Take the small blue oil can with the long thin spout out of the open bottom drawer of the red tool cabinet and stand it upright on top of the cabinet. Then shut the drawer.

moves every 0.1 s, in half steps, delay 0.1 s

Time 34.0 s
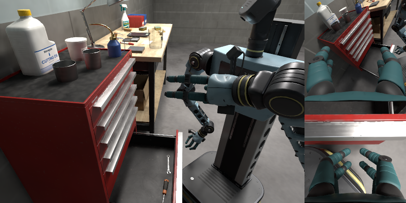C531 R566743494448585508514500599020t518482631i519518631m481518631r481482631e552634503 L524555354445539574583539541112t519566631i519434631m481434631r481566631e603591318

R501502502
hold
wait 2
R488500501
R475500500
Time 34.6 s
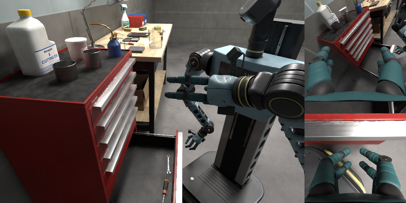C531 R566743495448585508514500599020t518482631i519518631m481518631r481482631e552634503 L524555354445539574583539541112t519566631i519434631m481434631r481566631e603591318

R465500501501502502500
R461500502
R459500503
R454500504
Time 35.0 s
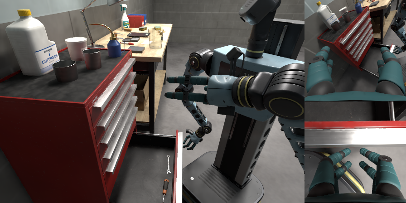C531 R561743495448585508515500599020t518482631i519518631m481518631r481482631e549633504 L524555354445539574583539541112t519566631i519434631m481434631r481566631e603591318

R438500507501502502500
R424500510500504500500
R402500514501506502500t501500500
R386500516501506502500
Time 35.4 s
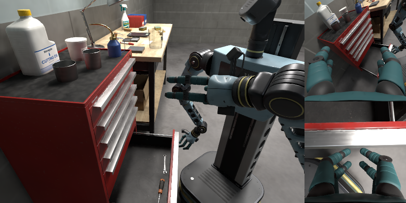C531 R551743496448585509517500599020t518482631i519519631m481518631r481482631e542630506 L524555354445539574583539541112t519566631i519434631m481434631r481566631e604591318

R374500517499508502500
R370498518499508502500
R370498517498510501500
R372498518500510500500
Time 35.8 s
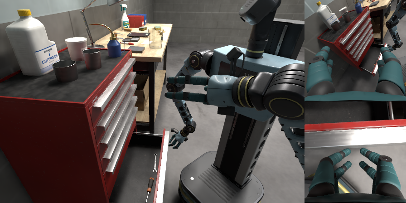C531 R528743499448585511521500598020t518482631i519518631m481518631r481482631e534625508 L524555354445539574583539541112t519566631i519434631m481434631r481566631e604591318

R370498518501510502500
R370498518501508502500
R370498518501508502500t502499501
R372498518501508502500
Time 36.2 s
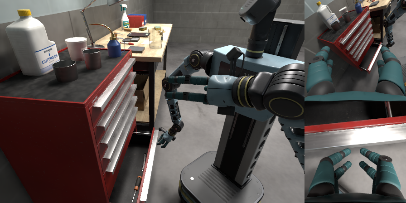C531 R510743501449585513525500597020t518483631i519518631m481518631r481482631e527622508 L524555354445539574583539541112t519566631i519434631m481434631r481566631e604591318

R380496516501508502500
R392496515501508502500
R410496512
R430496509499506502500t500499500
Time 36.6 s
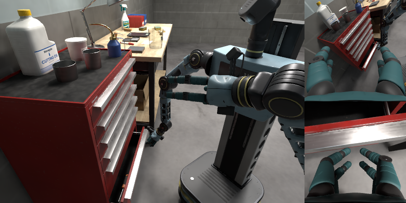C531 R489743504449585516529499596020t519482632i519518631m481518631r481482631e524621505 L524555354445539574583539541112t519566631i519434631m481434631r481566631e604591318

R450496507
R464498506
R471498506
R472498505
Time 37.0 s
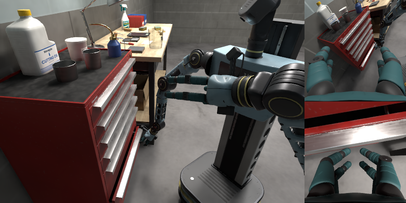C531 R482743505449585516531500595020t519482631i519518631m481518631r481482631e523621504 L524555354445539574583539541112t519566631i519434631m481434631r481566631e604591318

R472498505
R472498505
R474498505t500499500
R480498503
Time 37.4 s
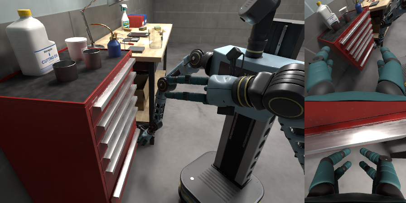C531 R476743506449584516531500595021t519481631i519518631m481518631r481482631e522622502 L524555354445539574583539541112t519566631i519434631m481434631r481566631e604591318

R488498501
Rt500501500
hold
hold
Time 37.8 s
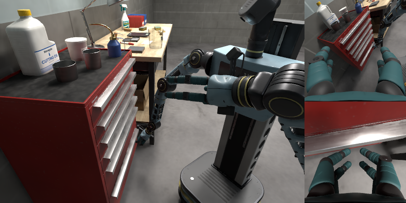C531 R475743506449585516531500595020t518483631i519518631m481518631r481482631e522622501 L524555354445539574583539541112t519566631i519434631m481434631r481566631e604591318

R515488500t501485500i500512500m500513500r500487500
R534478497t501470499i500524500m500524500r500475500
R566462490t501461497i500528500m500528500r500471500
R588452487t500479499
R600444485t500495501
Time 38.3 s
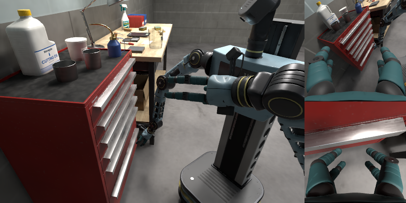C531 R482739505449584517531500595076t519450630i519541631m481541631r481458632e521616508 L524555354445539574583539541112t519566631i519434631m481434631r481566631e604591318

R602444485t499504502
R588452489
R572462491t500502500
R544476494m500501500
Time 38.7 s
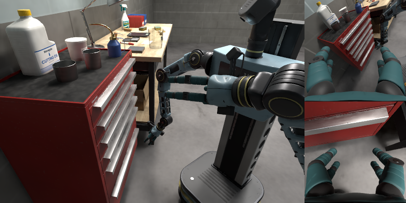C531 R499729503449584517531500595081t518451631i519548631m481548631r481451631e521609515 L524555354445539574583539541112t519566631i519434631m481434631r481566631e604591318

hold
hold
hold
hold
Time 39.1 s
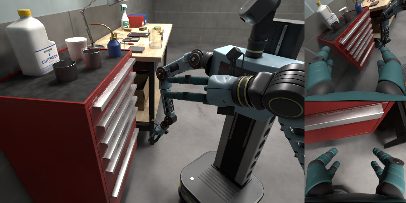C531 R502728502449584516531500595081t519451631i519548631m481548631r481451631e521609516 L524555354445539574583539541112t519566631i519434631m481434631r481566631e604591318

hold
hold
hold
hold
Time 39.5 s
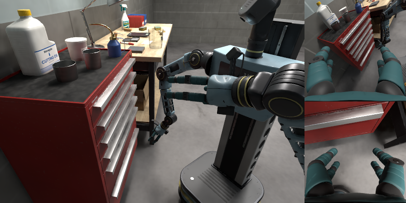C531 R502728502449584516531500595081t519451631i519548631m481548631r481451631e521609516 L524555354445539574583539541112t519566631i519434631m481434631r481566631e604591318

hold
hold
hold
hold
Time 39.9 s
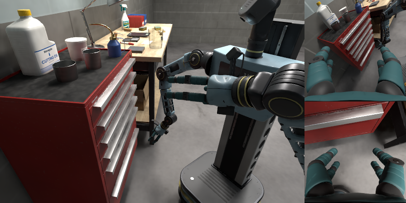C531 R502728502449584516531500595081t519451631i519548631m481548631r481451631e521609516 L524555354445539574583539541112t519566631i519434631m481434631r481566631e604591318

done
